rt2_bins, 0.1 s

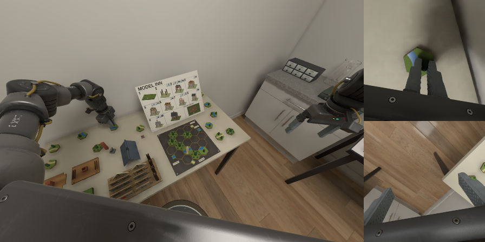R 470 -425 279, 0 0 -100, 0 100 0, 110. L 557 553 29, 0 0 -100, 100 0 0, 11. Base. Head 9 50. Camera 126 11 671, 63 10 -77, 16 -99 0

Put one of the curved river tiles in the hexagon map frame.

0 128 128 128 128 128 128 0 128 128 128 128 128 128 254 128 128 128 128 128
